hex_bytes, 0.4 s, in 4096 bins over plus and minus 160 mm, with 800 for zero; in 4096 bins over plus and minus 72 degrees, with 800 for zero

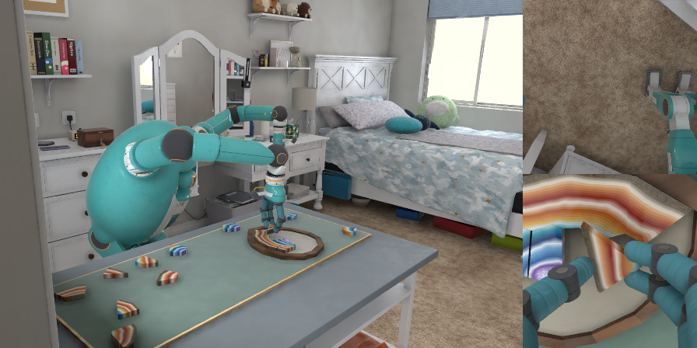R 49 512 1335, -2 100 7, -49 -7 87, 21, tips 0 -20 145, 12 19 146, -12 18 146. L 88 465 2005, 0 100 0, -25 0 -97, 126, tips 0 75 145, 12 -74 147, -12 -74 147. Base. Camera 575, 1 25 97, 100 -2 0

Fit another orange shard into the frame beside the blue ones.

79C31C7AF7C4808B2BF2C800800800800800800800800800800800800800800800000800800800800800800800800800800800800
